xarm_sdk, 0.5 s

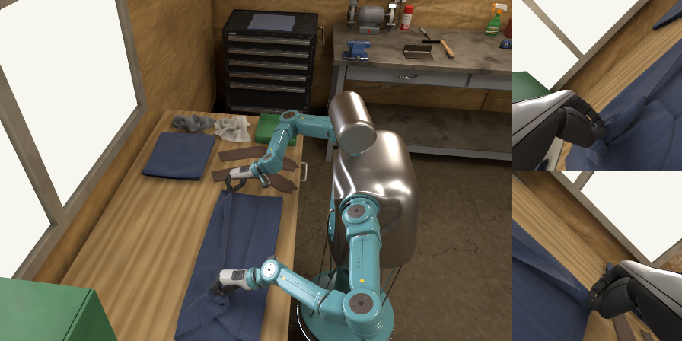R 564 -112 862, 33 0 -94, 94 -1 33, 0, tips 17 42 123, 22 56 125, 5 53 124. L 501 384 877, 33 0 -94, -94 0 -33, 0, tips 16 -43 123, 20 -57 125, 3 -51 122. Base. Camera 310 1083 1979, 10 -76 -64, -99 -13 1
right.set_servo_cartesian([563.6, -111.8, 862.3, 160.6, -0.2, 89.7])
right.set_gripper_position(0)
right.move_thumb(16.6, 42.5, 122.7)
right.move_index(21.9, 55.6, 125.1)
right.move_middle(5.4, 52.8, 123.9)
left.set_servo_cartesian([500.7, 384.0, 876.7, -160.6, -0.2, -90.0])
left.set_gripper_position(0)
left.move_thumb(15.7, -43.2, 122.6)
left.move_index(20.1, -57.3, 124.9)
left.move_middle(2.8, -50.7, 122.3)
base.move(0.0, 0.0, 0.0)

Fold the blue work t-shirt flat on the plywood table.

right.set_servo_cartesian([562.4, -112.2, 859.6, 160.1, 0.3, 89.8])
right.move_thumb(19.9, 74.7, 104.0)
right.move_index(18.9, 30.5, 112.0)
right.move_middle(4.8, 43.1, 118.4)
left.set_servo_cartesian([499.2, 383.8, 868.8, -160.1, -0.1, -90.3])
left.move_thumb(20.0, -75.9, 103.5)
left.move_index(19.8, -33.0, 113.3)
left.move_middle(4.9, -43.5, 119.2)
